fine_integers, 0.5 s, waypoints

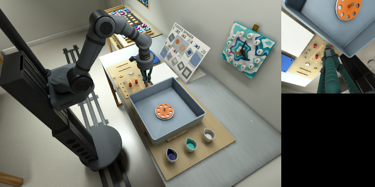R 517 -106 982, 0 0 -100, -12 -99 0, 15. Base. Camera 228 -768 1737, 21 60 -77, 90 -43 -9
51689,-10550,98196,-31319,1940,1,1462,0,0,0

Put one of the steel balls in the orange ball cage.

53977,-23301,93881,-31379,2429,-44,905,-1,0,0
